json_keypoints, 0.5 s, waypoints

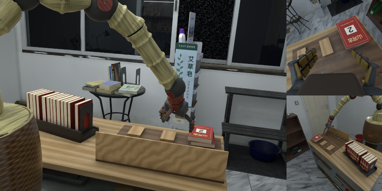R 581 -584 124, 61 -7 -79, -36 -91 -19, 124. Base. Camera -595 -602 588, 95 15 -27, 17 -98 5
{"arm": {"points": [507.6, -574.7, 218.6, 606.7, -518.1, 137.8, 555.0, -649.2, 110.2]}, "base": [0.0, 0.0, 0.000]}

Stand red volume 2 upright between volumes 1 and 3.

{"arm": {"points": [468.6, -690.3, 179.3, 574.4, -630.2, 110.4, 558.0, -772.8, 110.3]}, "base": [0.0, -0.2, 0.000]}
